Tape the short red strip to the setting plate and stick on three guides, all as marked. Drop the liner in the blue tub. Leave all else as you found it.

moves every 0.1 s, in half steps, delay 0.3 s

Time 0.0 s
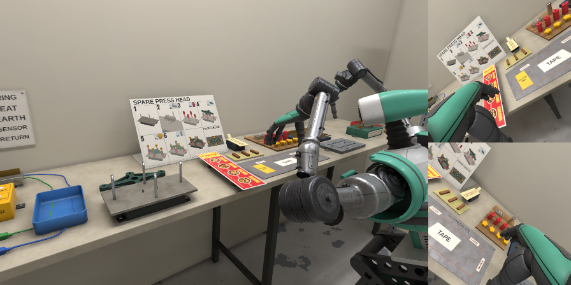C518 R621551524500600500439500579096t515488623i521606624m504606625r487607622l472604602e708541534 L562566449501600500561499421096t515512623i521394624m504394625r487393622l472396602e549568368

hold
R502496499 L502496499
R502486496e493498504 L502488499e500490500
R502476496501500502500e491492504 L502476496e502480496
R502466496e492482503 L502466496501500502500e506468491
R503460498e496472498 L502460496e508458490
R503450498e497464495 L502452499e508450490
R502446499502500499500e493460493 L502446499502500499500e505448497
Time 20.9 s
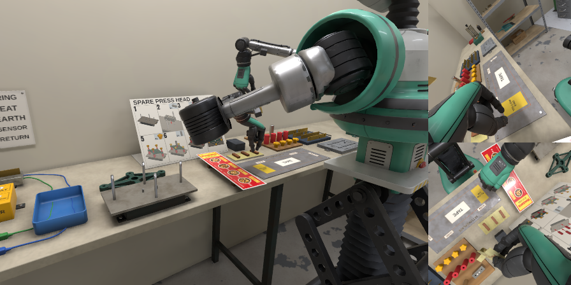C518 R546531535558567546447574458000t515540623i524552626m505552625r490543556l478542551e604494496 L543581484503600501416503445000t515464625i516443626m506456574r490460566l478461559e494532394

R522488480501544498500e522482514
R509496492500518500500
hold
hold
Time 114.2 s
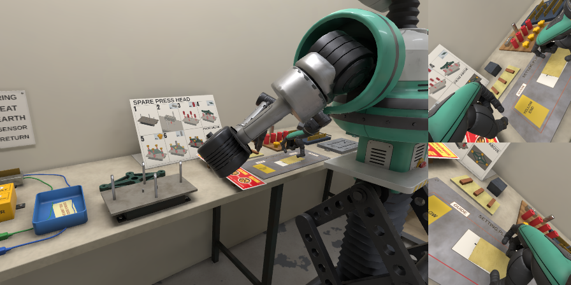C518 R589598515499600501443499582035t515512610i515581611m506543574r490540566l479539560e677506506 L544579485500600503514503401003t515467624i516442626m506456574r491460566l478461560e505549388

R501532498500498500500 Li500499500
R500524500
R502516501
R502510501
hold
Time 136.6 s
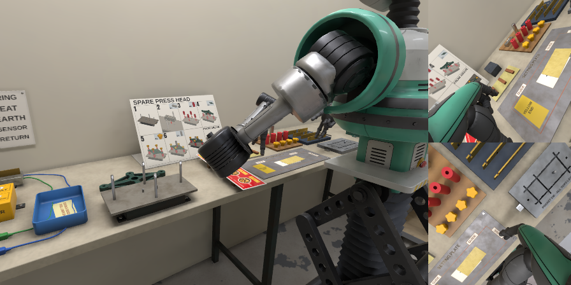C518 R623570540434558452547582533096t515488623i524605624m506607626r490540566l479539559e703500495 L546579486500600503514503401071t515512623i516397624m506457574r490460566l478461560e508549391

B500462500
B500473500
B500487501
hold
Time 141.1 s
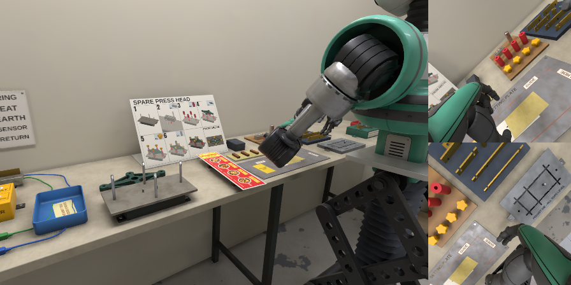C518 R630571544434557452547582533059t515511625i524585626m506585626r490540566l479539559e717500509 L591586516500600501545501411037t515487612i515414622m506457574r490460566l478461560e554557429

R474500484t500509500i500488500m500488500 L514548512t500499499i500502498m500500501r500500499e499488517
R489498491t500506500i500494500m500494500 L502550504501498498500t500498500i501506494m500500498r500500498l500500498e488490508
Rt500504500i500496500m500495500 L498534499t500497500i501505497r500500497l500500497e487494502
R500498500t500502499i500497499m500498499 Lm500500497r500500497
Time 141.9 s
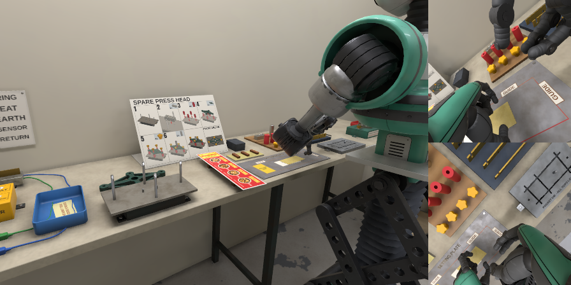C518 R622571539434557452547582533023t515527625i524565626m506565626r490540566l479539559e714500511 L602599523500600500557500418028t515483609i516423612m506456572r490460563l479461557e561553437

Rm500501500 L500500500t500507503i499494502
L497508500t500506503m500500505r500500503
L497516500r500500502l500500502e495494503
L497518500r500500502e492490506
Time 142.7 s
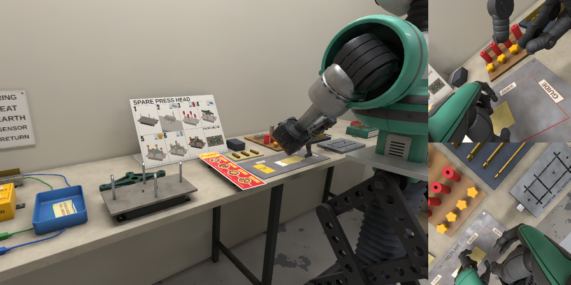C518 R622571539434557452546582533020t515529625i524564626m506564625r490540566l479539560e714500511 L601601523500600500557500418036t515489612i515418614m506457574r490460564l479460558e560552438

L500500500l500501500
hold
hold
hold
L500502500t499499500i500502500
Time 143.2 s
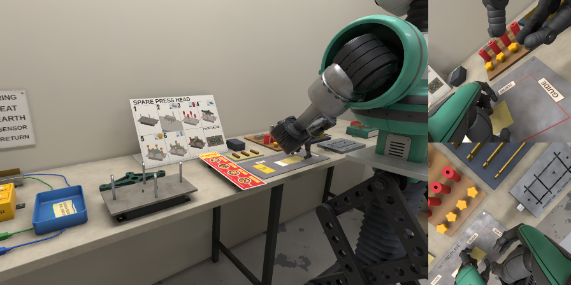C518 R622571539434557452547582533020t515529625i524564626m506564625r490540566l479539560e714500511 L601603523501600500557500418036t515488612i515418614m506457574r490460566l478461559e559552438

L500506500t500495499i501505499m500500498r500500498l501499499
L500508500t500499500i500501500m501500500r499500500l501500500
L500508500t500497500i500503500m500500499r500500499l500500499e495492506
L500506500t500497499i500502499m500500497r500500497l500500497e491488511
L500506500t500497499l501500497e491488511
Lm500500497r500500497
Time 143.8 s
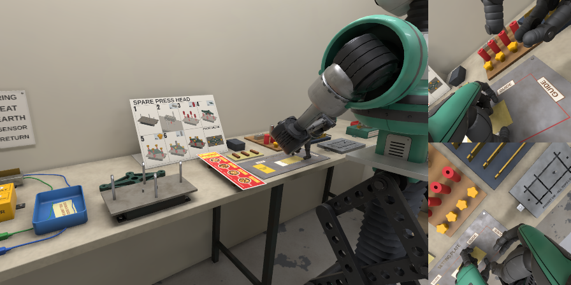C518 R622571539434557452547582533020t515529625i524564626m506564625r490540566l479539560e714500512 L601604523501600500557500418032t515486612i515421613m506457573r490460565l479461559e559552438

L498504499i500501499m500500497r500500497l501499498
Lm500500497l500500498
Lt500499499m500500497r500500497l500500498
Lm500500497r500499498l500499498
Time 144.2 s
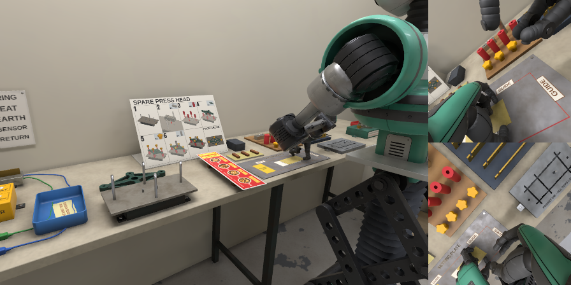C518 R622571539434557452547582533020t515529625i524564626m506564625r490540566l479539560e714500512 L602605523501600500557500418029t515484611i515423612m506456570r490460562l479461556e558550440

hold
Lm500499498
L501500498t501502498i500497500m500500508r500500507l500501507
L501496498t500501500i500499500m500500508r500500506l500501506
L501492498t500499500i500502499m500500504r499500502l500501502
L500490500t500498500m500500497r500500497l500500498
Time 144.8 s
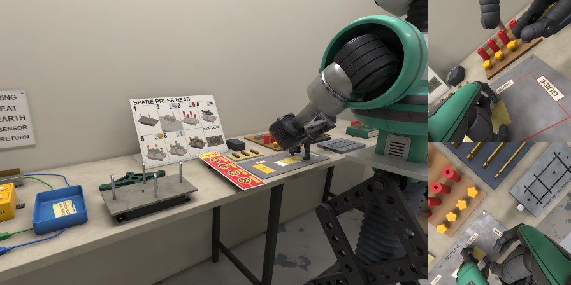C518 R622571539434557452547582533020t515529625i524564626m506564625r490540566l479539560e714500512 L601605523500600500557500418028t515483610i515423611m506456565r490459559l479459553e558550439

L499492502m500500497r500500497
Lt501500497i501500497m500500504r500500504l500500503
Lt500502500i500499499m500500504r500500504l500500503
Lt500502498i500498498m500500504r500500504l500500503
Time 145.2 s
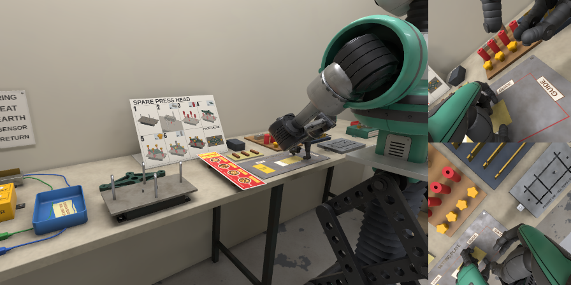C518 R622571539434557452547582533020t515529625i524564626m506564625r490540566l479539560e714500511 L602604523501600500557500418027t515482609i516424610m506456569r490460562l479461556e558550440

Lt500500499i500500499
Li500500499
hold
Lt500502501i500497501
Lt499504503i499496503
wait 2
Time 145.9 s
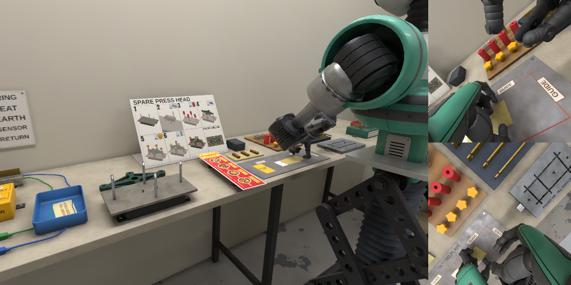C518 R622571539434557452547582533020t515529625i524564626m506564625r490540566l479539560e714500511 L601604523501600500557500418028t516483607i516424608m506457574r490460566l478461559e558550440

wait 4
L501504498502500501500
L501506498
L501508498502500501500
L500506500
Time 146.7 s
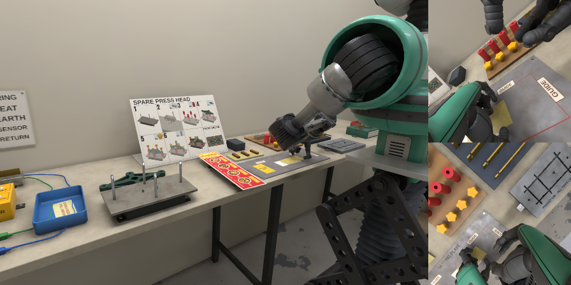C518 R622571539434557452547582533020t515529625i524564626m506564625r490540566l479539560e714500511 L601604523501600500557500418034t515486610i515419610m506457574r490460566l478461559e558550440

L500506500
hold
hold
L499506502t501495497i501505497
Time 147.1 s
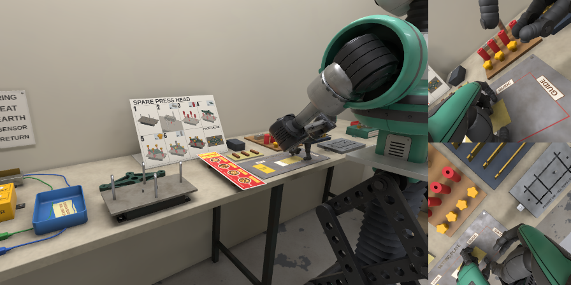C518 R622571539434557452547582533020t515529625i524564626m506564625r490540566l479539560e714500511 L602605523500600501557501418034t515486610i515419610m506457574r490460566l478461559e558551439

hold
L498506499
L500504497t501497499i500499500
Li500502500m500500499r500500499
Lt500496499i500504499m500500497r500500497l501500497
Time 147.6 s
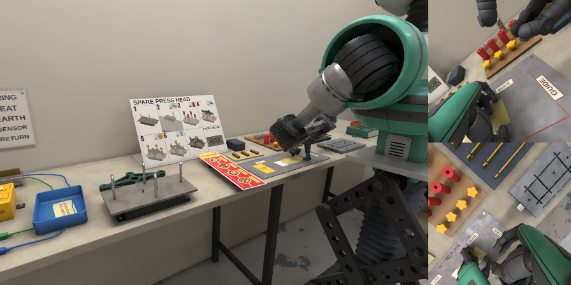C518 R622571539434557452547582533020t515529625i524564626m506564625r490540566l479539560e714500512 L601606523500600501557501418028t516483607i516422608m506457574r490460566l478461559e558551439

hold
Lm500500497r500500497
Lm500500497r500500497l500500498
Lm500500497l500500498
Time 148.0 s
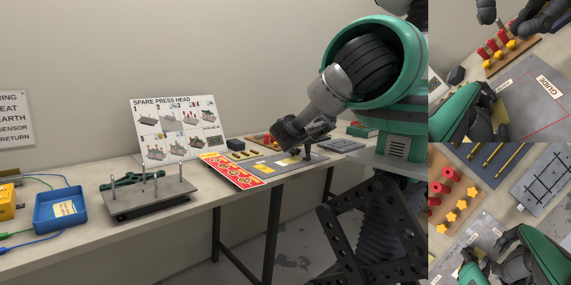C518 R622571539434557452547582533020t515529625i524564626m506564625r490540566l479539560e714500511 L602606523500600501557501418028t516482607i516421608m506456572r490460564l479461558e558551439

Lm500500497r500500497l500500498
Lm500500497r500500497l500499498
L499500502
L499498502m500500497r499499498l500499498
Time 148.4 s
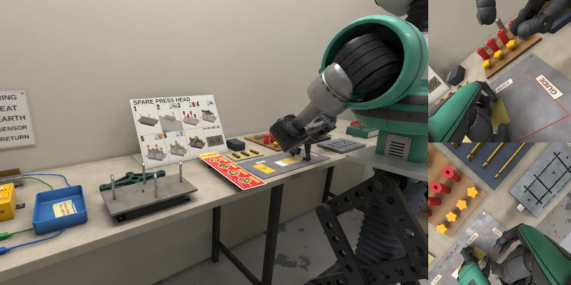C518 R622571539434557452547582533020t515529625i524564626m506564625r490540566l479539560e714500511 L602606523500600501557501418028t516482606i516421608m506456569r491460561l479461555e558551439

L498498499503500497500
L498496499506500492500
L497494500507500488500t501495499i501503499m500499499r500498499l500499499
L496494502510500485500t501495499m500499500
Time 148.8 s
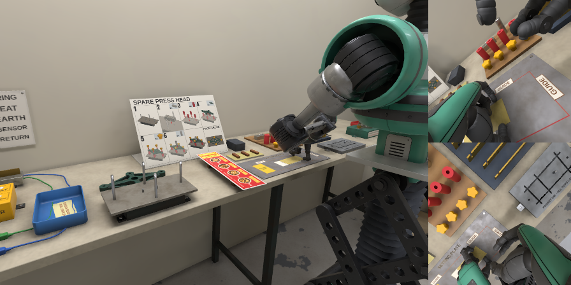C518 R622571539434557452547582533020t515529625i524564626m506564625r490540566l479539560e714500511 L602606523500600502557501418027t516482607i516424607m506456565r490459558l478459553e558551439

L498494499514500480500i500502500
L497494497514500480500t500501501i500502501m500501510r500502509l501502508
Lt500500501i500504501
Lt500498501i500504501
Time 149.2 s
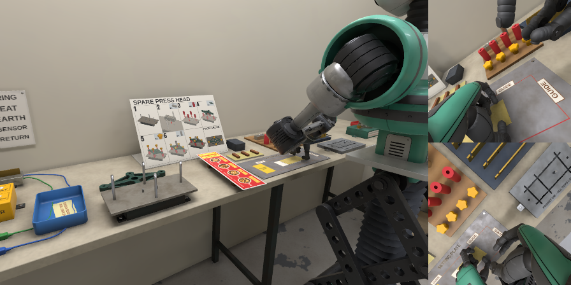C518 R622571539434557452546582533020t515529625i524564626m506564625r490540566l479539560e714500511 L601605523508599507557501418021t517477606i517427606m506456564r490458557l478459552e555552436

Lt501496500i501505500
L500500500i501505500
Lt501497500i501505500
L498496499506500492500i500505500
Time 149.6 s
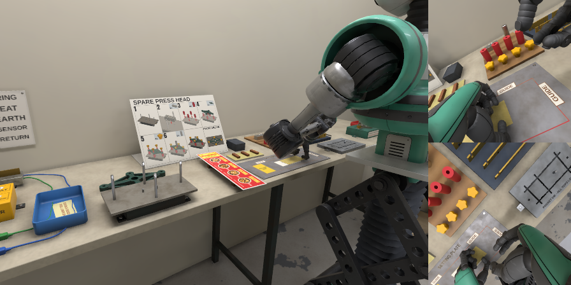C518 R622571539434557452547582533020t515529625i524564626m506564625r490540566l479539560e714500511 L601605523515598512558501418016t517475607i517431608m506457574r490460566l479461560e552554433

L501494498513500482500t500498500i500505500
L497492497516500474500t500497500i500505500
L495490496516500474500t500497500i501505500
L494492498513500482500t500496500i501505500
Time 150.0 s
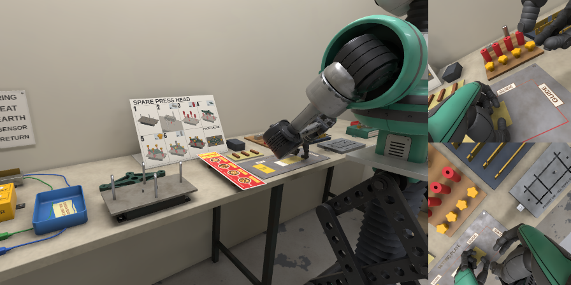C518 R622571539434557452546582533020t515529625i524564626m506564625r490540566l479539560e714500511 L602604523521597516558501418010t518472607i518437608m506457574r490460566l479461560e550555430

Lt500496500i501505500
Lt500496500i500505500
Lt500496500i500505500
Lt500497500i500505500
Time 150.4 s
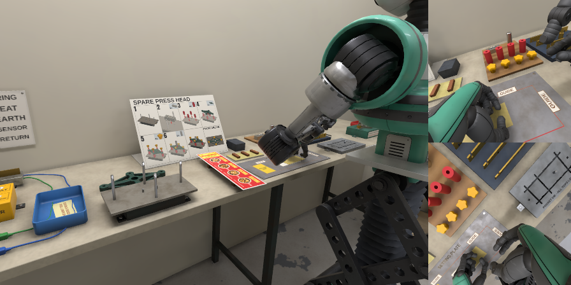C518 R622571539434557452547582533020t515529625i524564626m506564625r490540566l479539560e714500511 L602602523532592524558501418004t517469607i519442608m506457574r490460566l479461560e547556425

Lt500497500
Ri500501500 Lt500497500
Rt500494501i500509502m500495497 Lt500496500
Rt500483502i498519502m499483482 Lt500495500
